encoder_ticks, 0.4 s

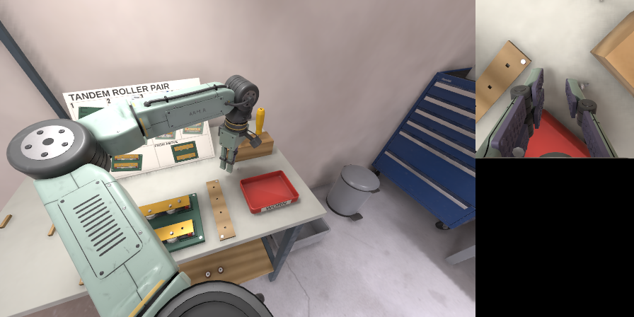R joints -36 110 83 109 -106 -97 -117, 661 -134 64, 4 14 -99, 68 -73 -8, 26. Torso joints 601. Base. Head -18 43. Camera 235 -26 486, 70 -23 -68, -31 -95 0
1641,3296,2994,3284,839,943,721,26,601,0,0,2048,1844,2532

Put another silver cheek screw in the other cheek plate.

1658,3236,2959,3260,859,929,1177,17,601,0,0,2048,1844,2532
